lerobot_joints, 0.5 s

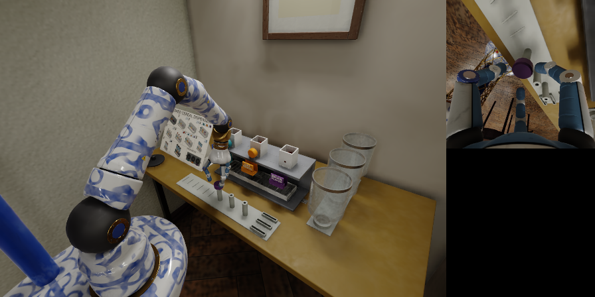R joints -11 49 -2 87 6 56 71, 524 96 119, -22 2 -97, 41 -91 -11, 55, tips 0 -35 146, 31 18 147, -31 18 147. Torso joints 580. Base. Camera -14 -400 716, 65 55 -52, 60 -79 -8
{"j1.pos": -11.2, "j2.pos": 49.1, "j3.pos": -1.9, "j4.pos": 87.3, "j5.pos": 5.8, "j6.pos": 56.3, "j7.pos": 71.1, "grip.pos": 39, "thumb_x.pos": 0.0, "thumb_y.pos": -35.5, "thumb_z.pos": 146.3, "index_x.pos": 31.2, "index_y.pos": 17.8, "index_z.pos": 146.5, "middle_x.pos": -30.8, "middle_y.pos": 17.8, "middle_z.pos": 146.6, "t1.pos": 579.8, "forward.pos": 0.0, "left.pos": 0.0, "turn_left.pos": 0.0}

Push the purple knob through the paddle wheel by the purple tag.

{"j1.pos": -11.2, "j2.pos": 51.7, "j3.pos": -1.9, "j4.pos": 87.0, "j5.pos": 6.0, "j6.pos": 53.7, "j7.pos": 70.9, "grip.pos": 28, "thumb_x.pos": 0.0, "thumb_y.pos": -27.8, "thumb_z.pos": 146.2, "index_x.pos": 23.8, "index_y.pos": 14.1, "index_z.pos": 146.5, "middle_x.pos": -23.4, "middle_y.pos": 12.9, "middle_z.pos": 146.6, "t1.pos": 579.9, "forward.pos": -0.1, "left.pos": 0.0, "turn_left.pos": 0.0}
